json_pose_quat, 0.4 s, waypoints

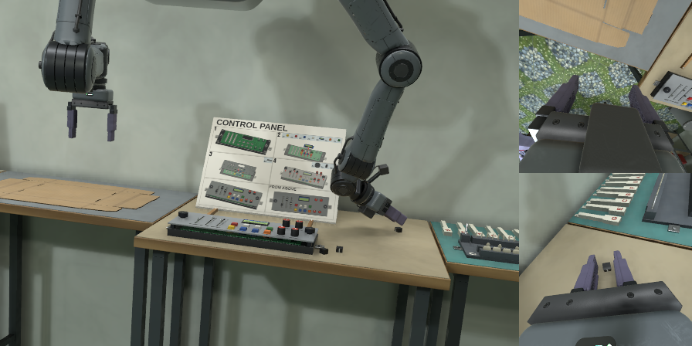R 372 -546 42, 33 -80 -50, -92 -38 1, 31. L 253 300 215, 0 0 -100, 0 -100 0, 94. Base. Camera -1247 -235 401, 99 5 -16, 7 -99 8
{"right": {"position": [0.372, -0.546, 0.042], "rotation": [0.280, 0.721, -0.479, 0.415], "gripper": 0.031}, "left": {"position": [0.253, 0.300, 0.215], "rotation": [0.000, 1.000, 0.000, 0.000], "gripper": 0.094}, "base": [0.000, 0.000, 0.000]}

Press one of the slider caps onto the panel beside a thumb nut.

{"right": {"position": [0.373, -0.545, 0.023], "rotation": [0.270, 0.730, -0.466, 0.421]}}
